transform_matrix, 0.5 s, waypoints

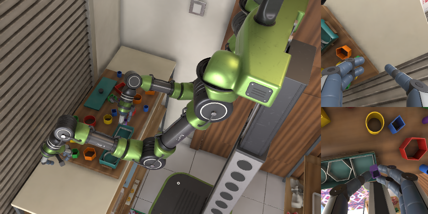R 468 55 944, 1 -5 -100, 6 -100 5, 9, tips 0 -13 144, 12 15 147, -12 10 145. L 579 414 1001, 7 -17 -98, 54 84 -11, 42, tips 0 30 145, 12 -29 147, -12 -29 147. Base. Camera 5 901 2162, 22 -62 -75, -89 -44 11
right matrix: 0.998 0.065 0.005 0.468 0.065 -0.997 -0.046 0.055 0.002 0.046 -0.999 0.944; gripper: 0.009; thumb: 0.000 -0.013 0.144; index: 0.012 0.015 0.147; middle: -0.012 0.010 0.145
left matrix: -0.840 0.538 0.066 0.579 0.522 0.836 -0.171 0.414 -0.147 -0.109 -0.983 1.001; gripper: 0.042; thumb: 0.000 0.030 0.145; index: 0.012 -0.029 0.147; middle: -0.012 -0.029 0.147
base: 0.000 0.000 0.000

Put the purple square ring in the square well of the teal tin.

right matrix: 0.996 0.091 0.002 0.457 0.091 -0.995 -0.033 0.085 -0.001 0.033 -0.999 0.932; gripper: 0.000; thumb: 0.000 -0.010 0.144; index: 0.012 0.009 0.145; middle: -0.012 0.012 0.146
left matrix: -0.840 0.538 0.066 0.579 0.522 0.836 -0.170 0.413 -0.146 -0.109 -0.983 1.001; thumb: 0.000 0.031 0.146; index: 0.012 -0.030 0.147; middle: -0.012 -0.030 0.147
